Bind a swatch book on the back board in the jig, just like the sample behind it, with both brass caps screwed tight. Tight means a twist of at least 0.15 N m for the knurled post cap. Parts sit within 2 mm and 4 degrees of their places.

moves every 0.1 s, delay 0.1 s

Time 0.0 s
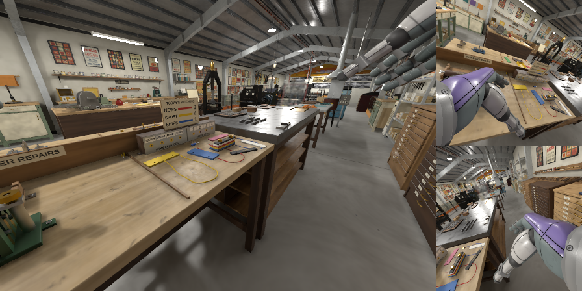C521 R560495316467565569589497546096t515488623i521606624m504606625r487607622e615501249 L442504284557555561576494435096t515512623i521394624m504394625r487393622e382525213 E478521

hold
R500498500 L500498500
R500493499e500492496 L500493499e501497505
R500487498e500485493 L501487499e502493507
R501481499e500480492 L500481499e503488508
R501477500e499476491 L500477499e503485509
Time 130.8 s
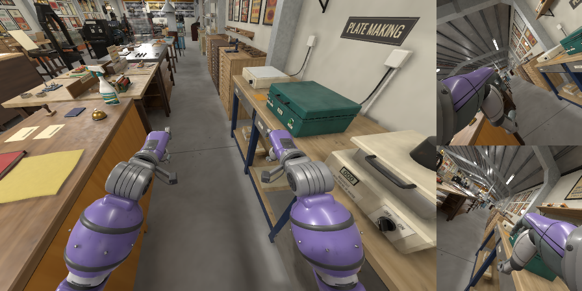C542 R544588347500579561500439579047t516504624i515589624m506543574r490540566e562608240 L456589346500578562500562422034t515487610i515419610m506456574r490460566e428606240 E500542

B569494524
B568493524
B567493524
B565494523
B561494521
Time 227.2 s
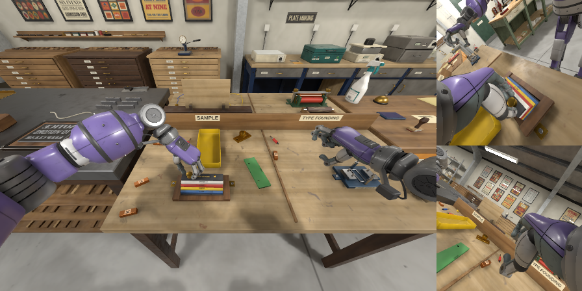C542 R576578333474579556467439572028t516517607i516576608m506543574r490540566e624548221 L474604329499600499403499523027t515476624i524434625m506433625r490458558e405557282 E500542

L500500500501452500500r500501505
L500500500501453499500t500499500
L500500500500454499500r500500502e493509487
L500500500500452500500
L499501501500451500500
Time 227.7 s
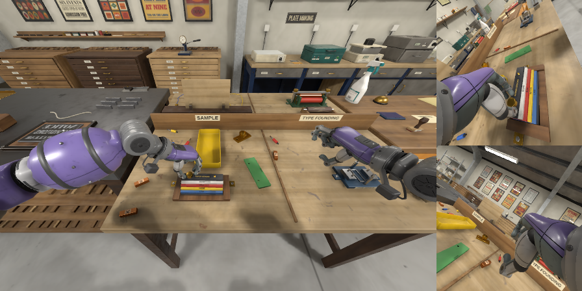C542 R576578333474579556467439572028t516517607i516576608m506543574r490540566e624548221 L474604329500600499421499438027t515475624i524432625m506432625r490460565e394557272 E500542

L500500501501451500500
L500500501500452501500
L500500500500452501500e530516519
L499501500500460501500
L499501500500470501500e523508515
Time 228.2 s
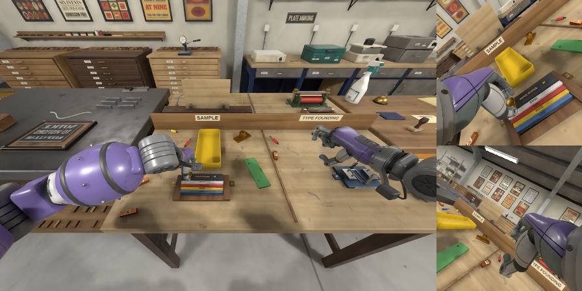C542 R576578333474579556467439572028t516517607i516576608m506543574r490540566e624548221 L474605329501600499501499400027t515474624i524432625m506432625r490460566e404567276 E500542

L500501499500483501500
L500500500
hold
hold
Lt500498500i500502500m500502500
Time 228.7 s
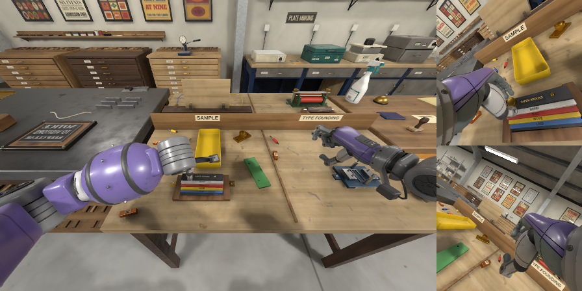C542 R576578333474579556467439572028t516517607i516576608m506543574r490540566e624548221 L474604329500600500529500404027t515474624i524432625m506432625r490460566e410569280 E500542

L500501499t500495500i500505500m500505500
L499501499499501500500i500505500
L499501500t500496500i500505500m500505500
Lt500501500i500505500m500505500
Li499500500m500505500
L500500500500503500500t500497499i499502499m500501499
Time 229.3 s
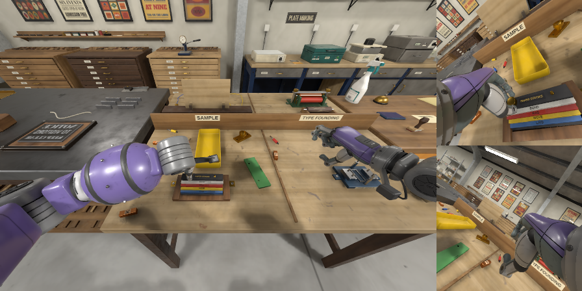C542 R576578333474579556467439572028t516517607i516576608m506543574r490540566e624548221 L473605329500600499528499404018t515471625i524438626m506439626r490460566e410569280 E500542

L500500499500509500500t501490497i499504498m500502498r500500499
L500500499500516500500t501488497i500506498m500503498r500500497
L500500500500523500500
L500500501500532500500t500490498r500500497
L501500501500539500500r500500497e474482486
